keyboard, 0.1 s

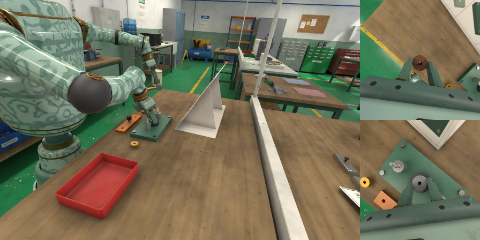R -104 378 733, 31 93 22, 59 -1 -81, 34. L -127 281 1075, 33 94 10, 28 0 -96, 35. Base. Camera 425, 3 46 89, 100 -6 0

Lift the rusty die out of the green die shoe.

R> z16 L> x10
